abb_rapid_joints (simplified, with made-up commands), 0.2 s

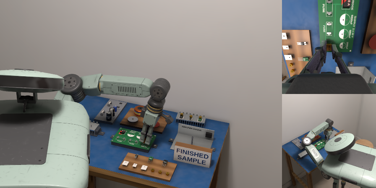R joints 16 117 82 92 63 107 2, 439 -424 54, 8 17 -98, 92 -40 1, 14. Torso joints 456. Base. Camera -1176 -224 1157, 87 -9 -48, -8 -100 4
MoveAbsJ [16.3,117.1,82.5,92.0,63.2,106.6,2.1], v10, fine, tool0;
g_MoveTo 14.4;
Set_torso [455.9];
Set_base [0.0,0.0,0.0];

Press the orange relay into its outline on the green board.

MoveAbsJ [16.3,117.1,82.5,92.0,63.3,106.6,2.2], v10, fine, tool0;
g_MoveTo 0.0;
Set_base [-0.1,0.0,0.0];
